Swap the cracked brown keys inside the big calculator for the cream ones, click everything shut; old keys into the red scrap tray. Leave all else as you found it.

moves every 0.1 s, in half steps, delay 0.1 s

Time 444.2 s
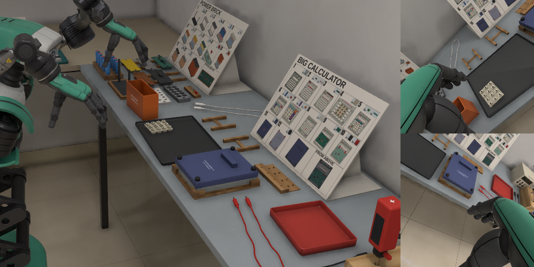C526 R432647564500600500596500527096t515488623i521606624m504606625r487607622l472604602e345647536 L450641659500600501403500474096t515512623i521394624m504394625r487393622l472396602e402638722

hold
R498494500 L498494500
R496484499e510500484 L496482499e494484499
R494472499500500498500e515494474 L494470497500500498500e490472497
R494460499e512478472 L494458497e487462496
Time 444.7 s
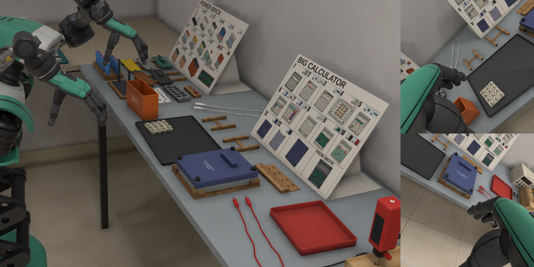C526 R432644564501600500596499527096t515488623i521606624m504606625r487607622l472604602e346647535 L450639659500600501403501474096t515512623i521394624m504394625r487393622l472396602e402637722

R494454499e513466476 L494452499e489462493
R498446500500500500500e515460478 L496444501e490458487
R500448500e512458482 L500448500502500500500e490462487
R500458500e504460485 L500458500e491466493
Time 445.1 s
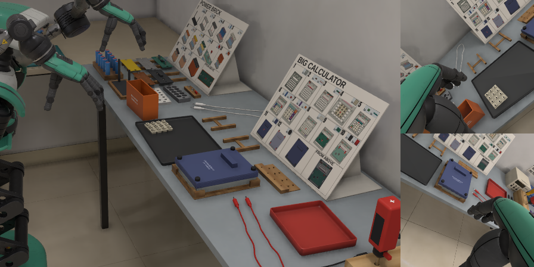C526 R431634563502600500596499527096t515488623i521606624m504606625r487607622l472604602e349641530 L448628659501600501403501474096t515512623i521394624m504394625r487393622l472396602e399628720

R500462500e502462486 L500462500e491466495
R500460502e502460486 L498460500e489464495
R498460502e500458488 L500462500e489464495
R500460500e500458488 L500460500e489466495
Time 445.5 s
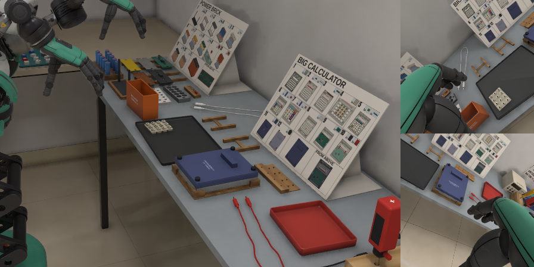C526 R431625563501600500596499527096t515488623i521606624m504606625r487607622l472604602e350632527 L448619659501600501403502474096t515512623i521394624m504394625r487393622l472396602e397620718

R500458500e501458490 L500458500e489464493
R500462500e503460490 L500460500e489466495
R500462502e503460490 L502462502e489466495
R502460502e501458490 L502460502e489464495
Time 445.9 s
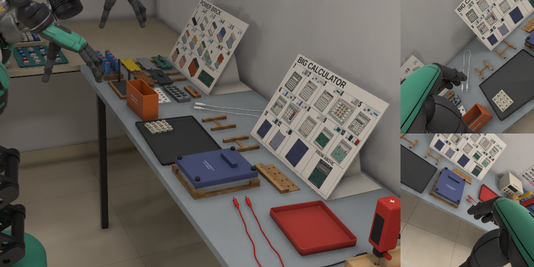C526 R431616563501600500596499527096t515488623i521606624m504606625r487607622l472604602e351623524 L448610659501600501403502474096t515512623i521394624m504394625r487393622l472396602e395612716

R502460502e501456492 L500462500e489466493
R500462500e501460492 L500464500e491468493
R500460500e505460491 L502462500e491468491
R502458502e505458493 L502460502e491466491
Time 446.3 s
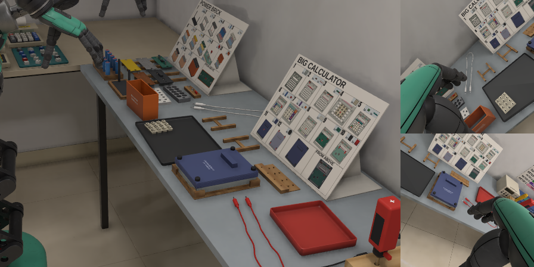C526 R431608563501600500596499527096t515488623i521606624m504606625r487607622l472604602e351613523 L449602659501600501403502474096t515512623i521394624m504394625r487393622l472396602e393605715

R502460502e507458493 L502462502498500500500e492470489
R502466502e503460494 L502468502e495474491
R504472501500500502500e497460494 L504474501e495476491
R504484501e499472496 L504484501500500502500e499490492
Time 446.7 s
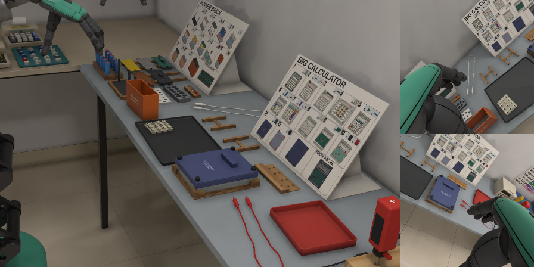C526 R432600564501600500596499527096t515488623i521606624m504606625r487607622l472604602e353605521 L449594659501600500403501474096t515512623i521394624m504394625r487393622l472396602e391598712

L502496502e501504494
L502502500
hold
hold
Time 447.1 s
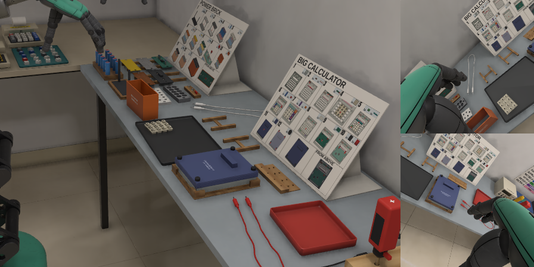C526 R432599564500600500596500527096t515488623i521606624m504606625r487607622l472604602e353601521 L450594659500600500403500474096t515512623i521394624m504394625r487393622l472396602e391598711

hold
hold
B501496501
B503489502
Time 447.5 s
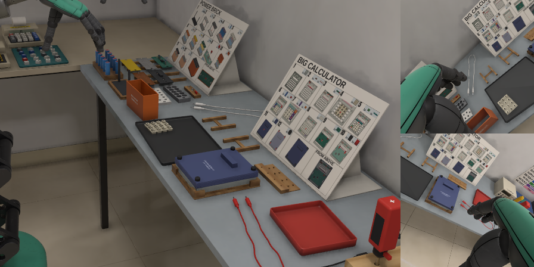C526 R432599564500600500596500527096t515488623i521606624m504606625r487607622l472604602e353601521 L450593659500600500403500474096t515512623i521394624m504394625r487393622l472396602e391597711

B505482503
B507475505
B509467506
B510460507
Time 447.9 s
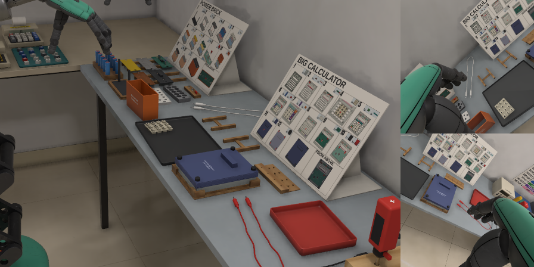C526 R437598558500600500596500528096t515488623i521606624m504606625r487607622l472604602e358601515 L454593653500600500404500473096t515512623i521394624m504394625r487393622l472396602e394597705

B512454509
B514449510
B515445511
B516441511
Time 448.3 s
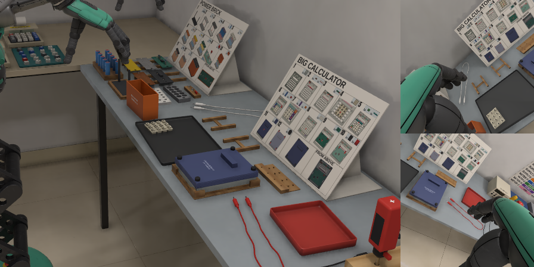C526 R450598542500600500595500530096t515488623i521606624m504606625r487607622l472604602e371601498 L464593638500600500405500470096t515512623i521394624m504394625r487393622l472396602e402597690

B517437512
B517435512
B518434513
B518434513
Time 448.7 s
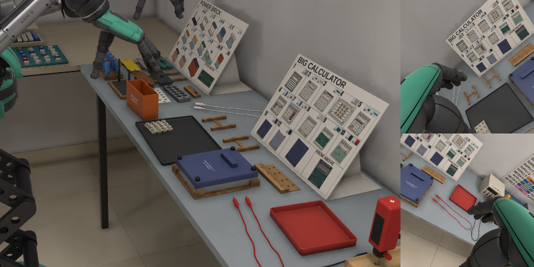C526 R468599523500600500594500534096t515488623i521606624m504606625r487607622l472604602e390601477 L479593619500600500406500467096t515512623i521394624m504394625r487393622l472396602e414597669

B518435512
B517436512
L498498502 B516438512
B515442511
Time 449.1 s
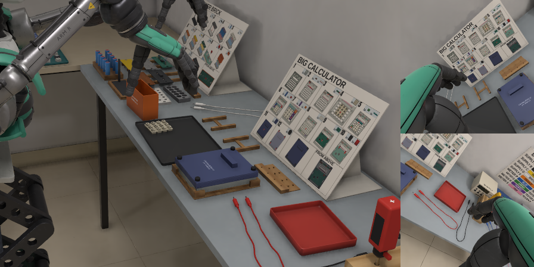C526 R487599504500600500593500537096t515488623i521606624m504606625r487607622l472604602e411601455 L494593601500600500407500463096t515512623i521394624m504394625r487393622l472396602e428597648

B515447510
B513452509
B511457508
B510464507
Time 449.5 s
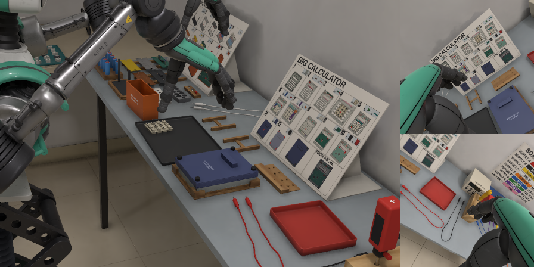C526 R503599489500600500592500540096t515488623i521606624m504606625r487607622l472604602e429601437 L508593586500600501408500461096t515512623i521394624m504394625r487393622l472396602e440597631

B508471506
B506478504
B504485502
B502493501
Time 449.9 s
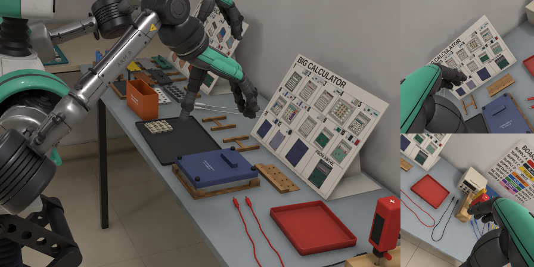C526 R512599481500600500591500541096t515488623i521606624m504606625r487607622l472604602e439601427 L514593578500600501409500459096t515512623i521394624m504394625r487393622l472396602e447597621

hold
hold
hold
hold
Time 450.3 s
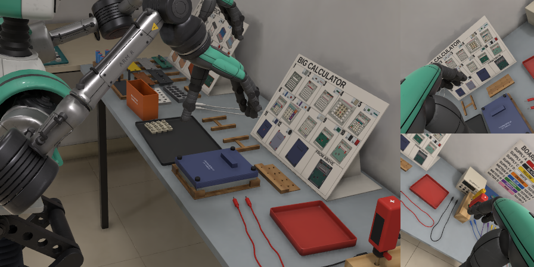C526 R512598481500600500591500542096t515488623i521606624m504606625r487607622l472604602e441601426 L514593578500600500409500459096t515512623i521394624m504394625r487393622l472396602e448597620

hold
hold
Li499500500m500513500r500505501
Li497500500m500539491r500528499l501515506
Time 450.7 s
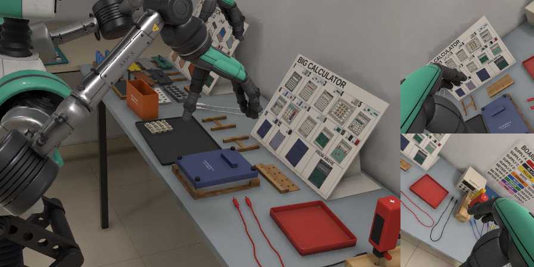C526 R512599480500600500591500542096t515488623i521606624m504606625r487607622l472604602e441601426 L515593578500600501409500459096t515512623i521394624m504394625r487393622l472396602e448597620

Li495500500m501556468r501560477l505546502
Li495500500m502545454r502558452l507563477
Lm502521461r505532448l506546454
Lm501505480r502507472l504516460
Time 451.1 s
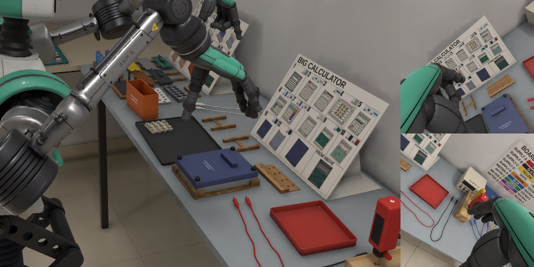C526 R512599481500600500591500542096t515488623i521606624m504606625r487607622l472604602e441601426 L515593578500600500409500459072t515512623i516395624m505454586r490459586l477455593e448597620

Ll501500482
Lr500500498l500498495
Lr500499496l500500496
Rt511507502i500505498m500502500
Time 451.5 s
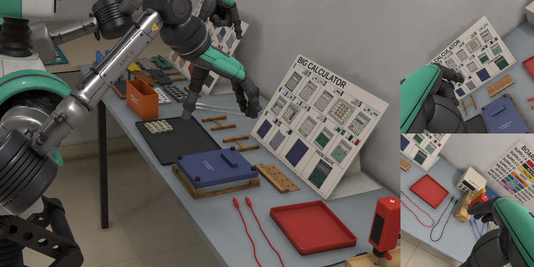C526 R512599481500600500591500542096t515488623i521606624m504606625r487607622l472604602e441601426 L515593578500600500409500459072t515512623i515395624m506456575r490460569l479461562e448597620

Rt543532499i502515493m500510498r499506498l499501499
Rt559563483i504530481m500524494r498514495l496506496
Rt544584463i505528479m500538483r497527485l492513490
Rt499585453i504523479m500534480r496529481l491515487
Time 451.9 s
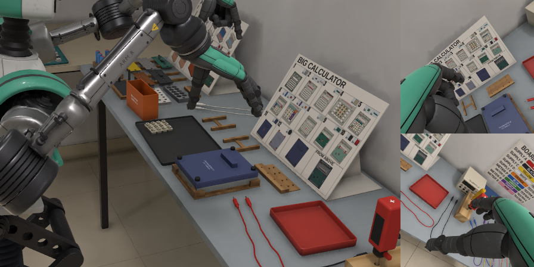C526 R512599481500600500591500542079t570532616i524629612m504625622r486617618l470606601e441601426 L515593578500600500409500459072t515512623i515395624m506456575r490459566l478461560e448597620

Rt482554468m501516488r497520485l492512488
Ri501505494m501508492r498510491
Rt489507497i500501499r499504495
Rt493503499l499504496
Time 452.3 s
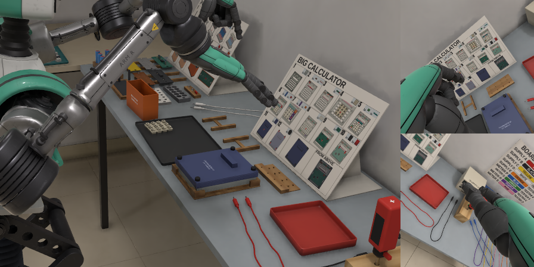C526 R512599481500600500591500542032t561601576i527644597m505652604r482643600l461618591e441601426 L515593578500600500409500459072t515512623i515395624m506456575r490459566l478461560e448597620

R499504506 L498506502500504500500t500497501i500509502
R499524524 L491530511498516500500t500491502i500514502e490520542
R500544544t500501499l499502497e500502500 L483556521498530500500t500489501i500516497e476530576
R501562564l499502497 L476580532496544501500t500488500i500512492e458538601
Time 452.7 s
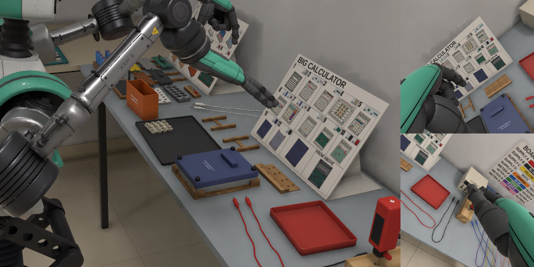C526 R512602484500600500591500542030t555603575i527644597m505653602r482645597l461621588e441602426 L514598579500600500406500467060t515506625i515406626m506456575r490459566l478461560e448599623

R500570575 L471592536494552503500t500491497i500511485e451554600
R499578579 L469602537494554503500t500491492i501510486e452580588
R501578579 L470602534494554503500t500488484i501510491e450586574
R503578576 L472600534494554503500t500490485i501510497e446588560
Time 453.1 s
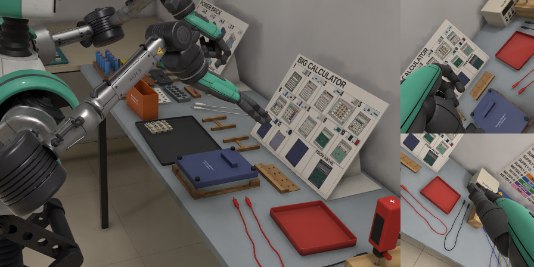C526 R512617499500600499591500541029t555604574i527644597m505653602r482645597l460621588e444602426 L508617586499600498400499503037t516492619i516423609m506456575r490459566l478461560e438611643

R501578577 L472600534494554503500t501489490i501506499e446592546
R499578579502498500500 L470600534494556503500t501490496i501505500
R499578579 L471602536494556503500t501489499i500504500
R501578579 L473600536494554501500t500500499i501503499m500500499
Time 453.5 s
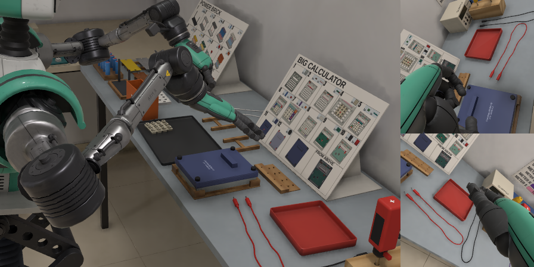C526 R513634516500600500591500542029t555604574i527644597m505653602r482645597l460621588e457609429 L502639593496600495410498543019t517478607i517431608m506456575r490459566l478461560e427629653

R501578579 L472600534494552501500t500494498i501510496m500500497r500500498l500499498
R501578577 L472598532496550503500t500501500i500501500m500500501r499500500l501500500
R501578577500500500500 L476596530496546503500t501498501m500500501r500500501
R499578577 L481592523496536501500t501499500i500499501r500500501l500500501
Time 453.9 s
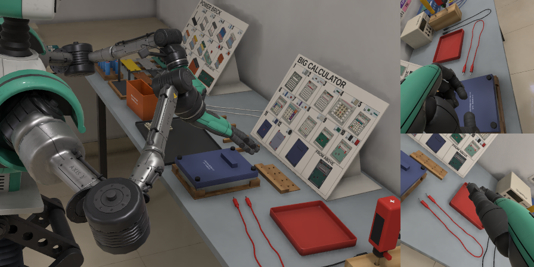C526 R514651533500600500591500542029t555604574i527644597m505653602r482645597l460621588e474629441 L496660601493600494432499573012t517474606i518436607m506457574r490460565l479461559e416641657

R495576577500500498500e537560563 L488582514498522500500t501492497i502508497m500500497r500500498l500500498
R482570573501498494500e524552555 L495564507500510500500t500498500i500501500m500499500r500501500l499500500
R465564569505496489500e513550547 L498546502t500501501i499496501m500500501r500500501l500500501
R445558566508496487500 L498522500
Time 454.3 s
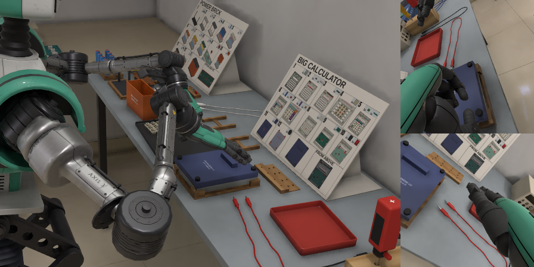C526 R511667549502600501591498542029t555604574i527644597m505653602r482645597l460621588e483643455 L494676603491599494443500582008t518470605i518438606m506456573r490460565l478461559e411648657

R430552564510494482500 L498506498
R424548563511494480500
R422548561511494480500
R420548562509492481500
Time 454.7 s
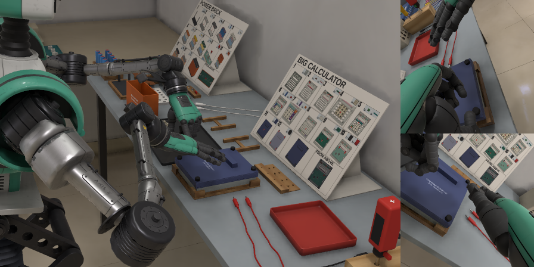C526 R497678563515599508588483545029t555604574i527644597m505653602r482645597l460621588e482655464 L494678603492599494443500582012t518472606i517434607m506456574r490460566l478461560e410649657

R421548559509492481500e484552557
R426548551510494482500
R430550536508496487500
R437554513505496491500
